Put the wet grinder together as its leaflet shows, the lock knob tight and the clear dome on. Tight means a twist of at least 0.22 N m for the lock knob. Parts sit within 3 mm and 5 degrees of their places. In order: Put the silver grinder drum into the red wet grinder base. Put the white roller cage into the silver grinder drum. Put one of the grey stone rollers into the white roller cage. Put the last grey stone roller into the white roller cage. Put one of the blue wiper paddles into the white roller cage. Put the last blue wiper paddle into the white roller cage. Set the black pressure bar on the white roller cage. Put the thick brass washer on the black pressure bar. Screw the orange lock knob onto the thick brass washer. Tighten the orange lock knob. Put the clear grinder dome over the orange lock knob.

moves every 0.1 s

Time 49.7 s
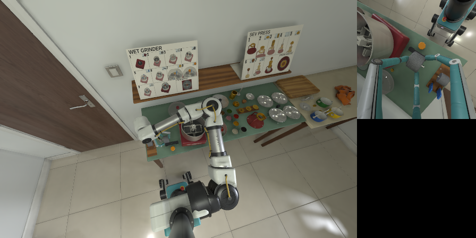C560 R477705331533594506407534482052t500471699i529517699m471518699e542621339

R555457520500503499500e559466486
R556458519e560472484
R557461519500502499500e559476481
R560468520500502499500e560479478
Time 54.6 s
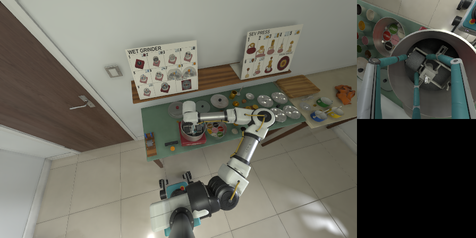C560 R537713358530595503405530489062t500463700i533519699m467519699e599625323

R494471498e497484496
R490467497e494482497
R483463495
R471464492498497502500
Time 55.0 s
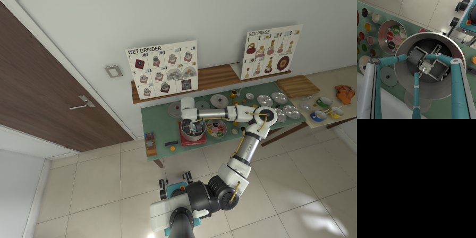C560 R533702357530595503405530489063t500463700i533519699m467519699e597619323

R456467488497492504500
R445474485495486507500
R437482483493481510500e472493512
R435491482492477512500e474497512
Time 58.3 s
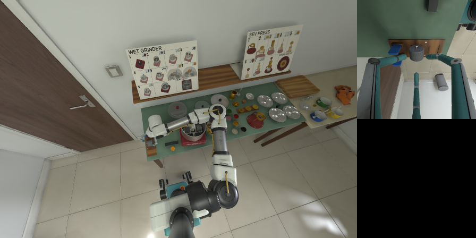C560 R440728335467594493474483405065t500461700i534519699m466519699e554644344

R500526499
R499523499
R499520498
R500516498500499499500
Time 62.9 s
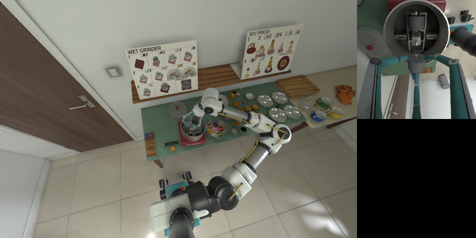C560 R518690355466594496463483409052t500467699i529516699m474516699e618636309

hold
hold
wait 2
R498498498
hold
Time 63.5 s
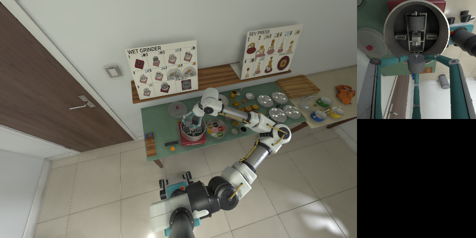C560 R518690355466594496463483409052t500467699i528517699m473516699e618636309

hold
hold
R499498499
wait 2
R500507499500500499500
R500517498500500498500
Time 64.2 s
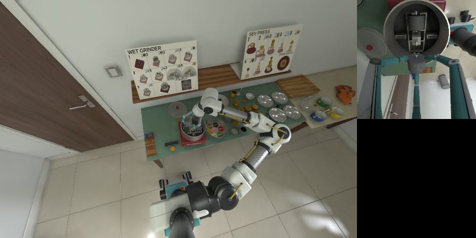C560 R518690355466594496463483409052t500467699i528517699m473516699e618636309

R500525498
R499528498
R500527498
R499526498501500500500
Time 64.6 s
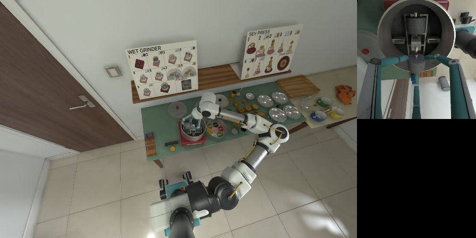C560 R518700355468595496463483409052t500467699i528517699m473516699e618639310

R499524499e502506498
R499522499
R500518499
R500514498
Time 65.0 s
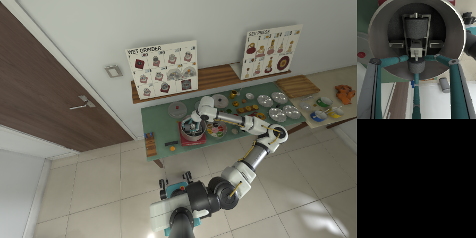C560 R518708356468595496463484409052t500467699i528517699m473516699e618641310

R501512498
R501511499
R500510499
R500507499
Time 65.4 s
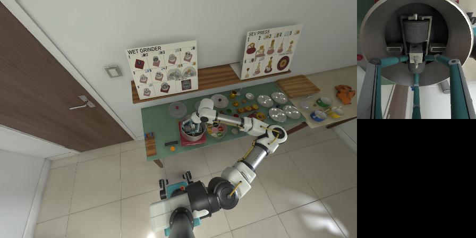C560 R518713355468595496463484409052t500467699i528517699m473516699e619643310

R499504499
hold
Rt500512498m519490494
hold
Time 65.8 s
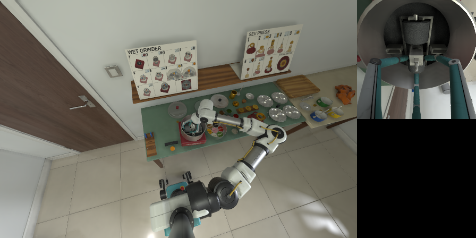C560 R518714356468595496463484409052t500467699i528517699m473516699e619643310

hold
Rt500506499i490496498m509495498
Rt500500499i499500500m500499500
Rt500499500i501500500m499500500
Rt500499500i501501500m499501500
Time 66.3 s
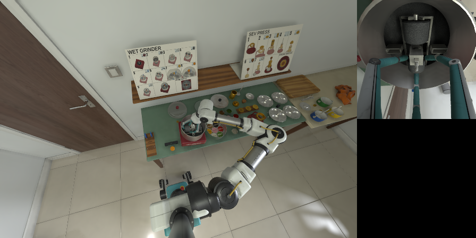C560 R518714356468595496463484409055t500465699i529517699m471516699e619643310

R500499499t500498500i502501500m499501500
Rt500498500i502501500m499501500
Ri502501500
hold
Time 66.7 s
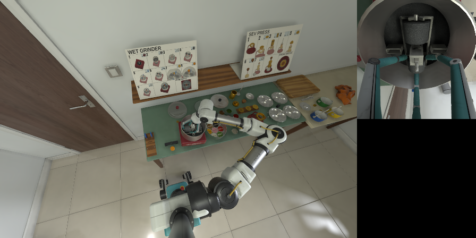C560 R518714356468595496463484409060t500463699i531518699m469518699e619644310

R500495498
R501487498
R503476499
R506468500
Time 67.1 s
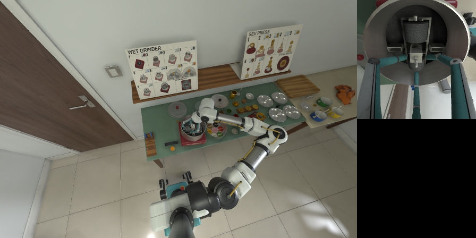C560 R519710356468595496463484409060t500463699i532519699m469518699e619643309

R501463499m499501500
R492462498500500499500i501500500
R474465496501500498500m498501500e482481516
R455469496502499497500t500499500e470478527
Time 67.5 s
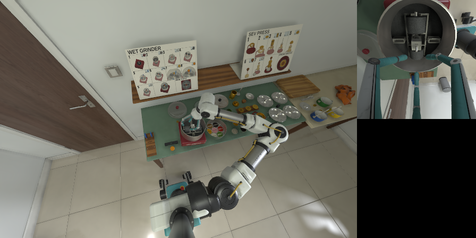C560 R515698356469595497462485409062t500463699i532518699m468519699e617639311

R439478494503499496500e456474536
R429488493504498494500t500499501e446477541
R425499492505498493500e436478542
R424508492505498493500e432485540
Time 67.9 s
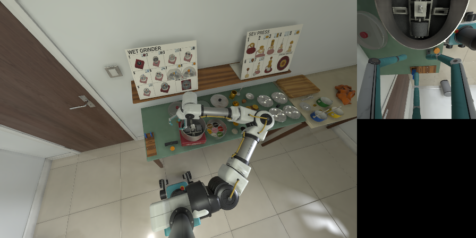C560 R493695354476597500464491407063t500462700i532518699m467519699e600630324

R425514492505498493500e428488536
R426518492505498493500e425490531
R427519492506497493500
R427520492506497493500
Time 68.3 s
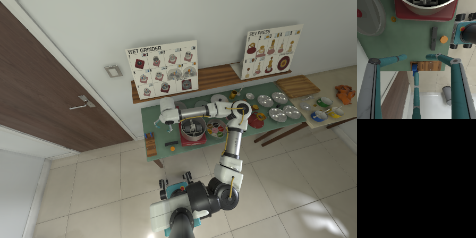C560 R470701352485599505466500406063t500462700i532518699m467519699e575625335

R426519492506498493500
R426519492506498493500e413501510
R427521492505498493500e414503503
R429524493505498494500
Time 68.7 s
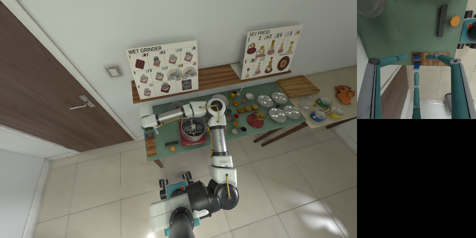C560 R446708351493599510469508405063t500462700i532518699m467519699e545625340

R438529493504498495500
R451533495
R468531496
R483525497e481515499
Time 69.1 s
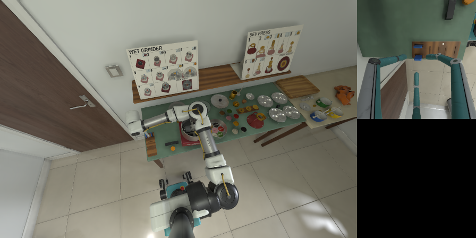C560 R432719350497599513470511405063t500462700i532518699m467519699e525631339

R494516499e493508500
R499508499
hold
hold
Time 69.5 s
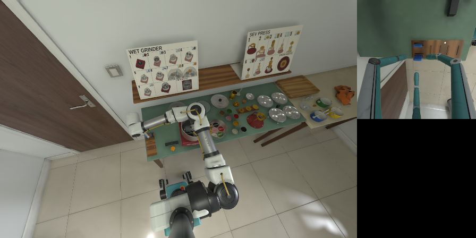C560 R431722350497599513470512405063t500462700i532518699m467519699e523633339

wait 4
R500499499
hold
hold
R500509499t500506500i495497500m505497500
R499519499501499499500t500512500i490495500m509494500
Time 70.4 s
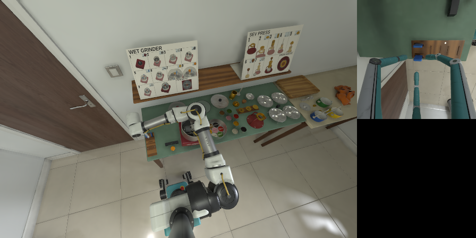C560 R431723350497599513470512405056t500466700i529517699m470517699e523633339

R499526499t500513500i490494500m510494500
R499525499t500513500i490494500m510494500
R499521498t500506500i492495500m509495500
R500516498t500505500i496498500m504498500
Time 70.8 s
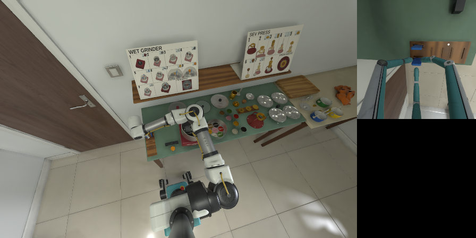C560 R431732350497599514471512405027t500480700i517510699m483510699e522638340

Rt500503500
Rt500507498i494497498m506497498
Rt500500499i499499500m502499500
hold
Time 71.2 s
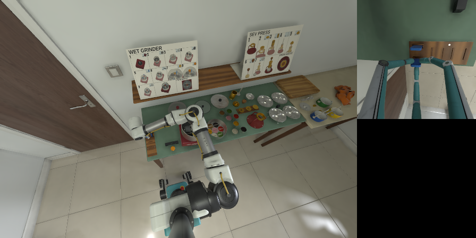C560 R431733350497599514471513405020t500484699i514508699m486508699e522639340

R499500499t500497501i502501501
hold
Rt500504500i496498500m504498500
Rt500505500
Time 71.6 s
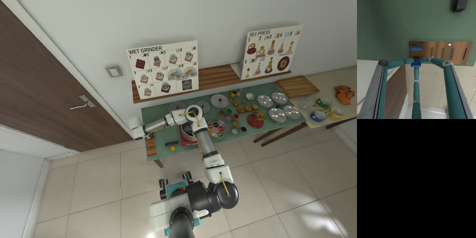C560 R431734350497599514471513405017t500485699i513507699m487508699e522639340

Rt500505500i496498500m504498500
Rt500504500i496498500m504498500
Rt500505500i496498500m504498500
Rt500505500i496498500m500499500
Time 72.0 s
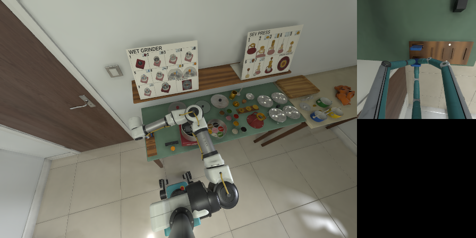C560 R431734350497599514471513405008t500491700i509505700m490506700e522639340

Rt500499500i496498500
R500499499i495497500
Ri495497500
Rt500506498i494497497m507497497
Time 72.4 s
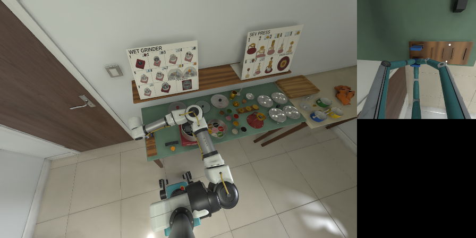C560 R431734350497599514471513405007t500489699i505502700m488506700e522639340

Rt500512496i489495494m514493494
Rt500515495i484492492m519490492
R499495499
R499487499
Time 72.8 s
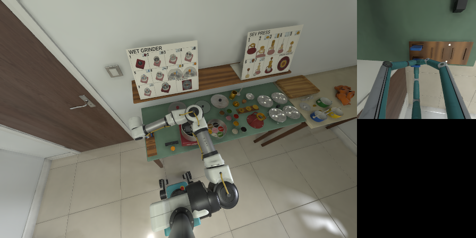C560 R431733350497599514471512405002t500494698i504502699m490505699e522639340

R499479499e503489499
R500474498e501485498
R504469499e505481498
R510462501
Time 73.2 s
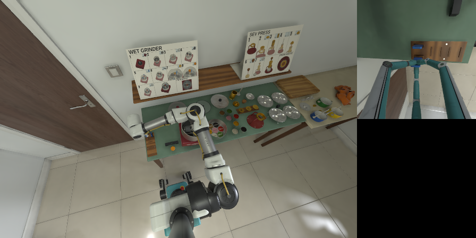C560 R431725350497599514471513405002t500494698i504502699m490505699e523635339

R521456503
R535453506499501500500
R548456509499502500500
R558460512499503500500e557478501
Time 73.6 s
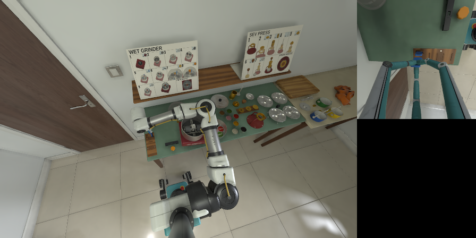C560 R443710353497599514470512405002t500494698i504502699m490505699e534627340

R563465513500503499500
R565469513500503499500
R565471513500503499500
R565471514500503500500e563491490
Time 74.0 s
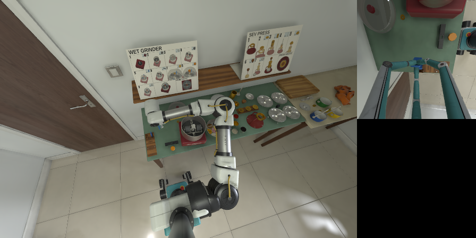C560 R465700358497599514467512406002t500494698i504502699m490505699e555621339

R565470515500503499500e563491486
R564468514500503499500e559491483
R564468514500503499500e557494481
R563468514e555498480
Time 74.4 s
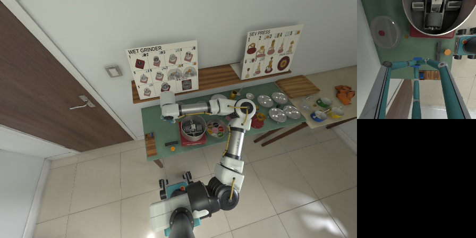C560 R487689362498599514464512408002t500494698i504502699m490505699e575618333

R565471514499503499500e554501478
R566476514499503499500e553506477
R568484514e552511476
R568494513500502499500e553516474
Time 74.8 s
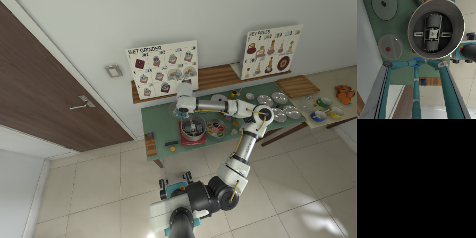C560 R509682367498599513461511409002t500494698i504502699m490505699e593619325

R562500511e547517475
R552505509e537516479
R537505506500501500500
R522503503
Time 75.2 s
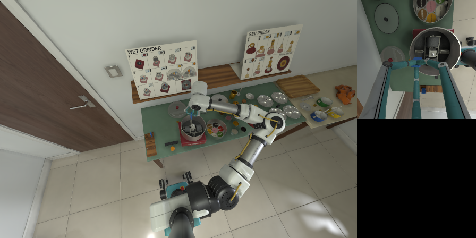C560 R525684370498599513460511409002t500494698i504502699m490505699e606624318

R510501501
hold
hold
R499499499500500499500
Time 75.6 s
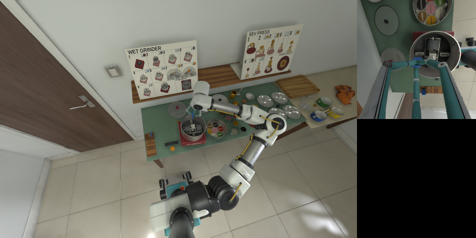C560 R527684371498599513460511409002t500494698i504502699m490505699e607625317

hold
hold
R499507498501500500500
R499517498502499501500
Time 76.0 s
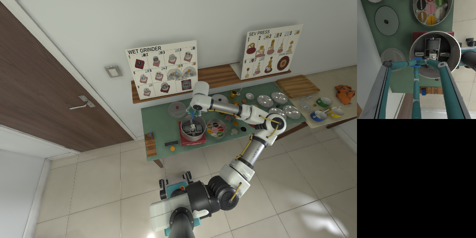C560 R527685371498599514460512409002t500494698i504502699m490505699e607625317

R500525497503499502500
R500527497503499502500
R500525498
R499522498
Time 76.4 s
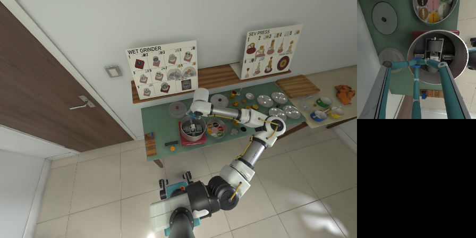C560 R527694371497599516460514409002t500494698i504502699m490505699e610630316

R498518499
R499515499e504505498
R499512499
R499510498
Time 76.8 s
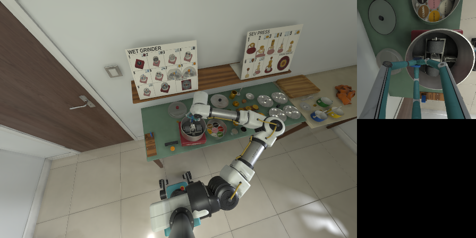C560 R527700371497599516460514409002t500494698i504502699m490505699e611632316

R499509498
R499509498
R500510499
R499510499500499500500
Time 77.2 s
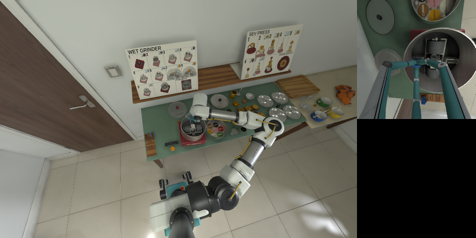C560 R527703370497599516460514409002t500494698i504502699m490505699e611633316

R499509499
R499507499
hold
hold
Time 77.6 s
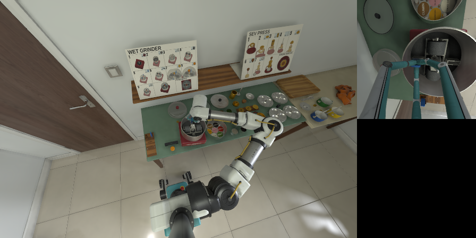C560 R527706371496599516461514409002t500494698i504502699m490505699e611634316

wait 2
Rt500509497i487493494m516491494
Rt500501499i497499497m507496497
Rt500492501i507505500m498501500
Rt500489501i510507501m495503500
